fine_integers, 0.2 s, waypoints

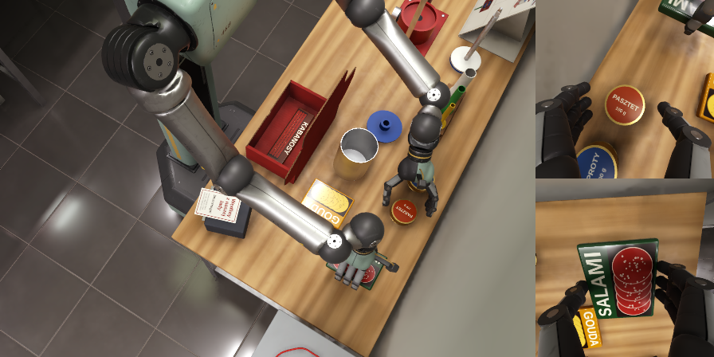R 629 -238 847, 15 -8 -99, 0 -100 8, 97, tips 0 -63 145, 23 52 147, 0 52 146, -23 52 146. L 671 -17 822, 30 -56 -78, -92 -38 -8, 97, tips 0 58 145, 23 -56 147, 0 -56 147, -23 -57 147. Base. Camera 534 -550 2142, -16 28 -95, 85 53 1
62852,-23846,84746,30551,153,2279,9705,0,-6258,14492,2303,5224,14658,0,5217,14637,-2303,5206,14642,67062,-1687,82240,22218,-15392,8528,9687,0,5817,14497,2303,-5650,14672,0,-5640,14674,-2303,-5654,14707,0,0,0

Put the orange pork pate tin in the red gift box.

62857,-23866,84779,30547,154,2272,8156,0,-5816,14584,2303,4943,14708,0,5015,14638,-2303,5001,14644,67259,-2157,80073,22242,-15394,8553,9743,0,5893,14497,2303,-5661,14666,0,-5672,14670,-2303,-5686,14703,13,-1,-2
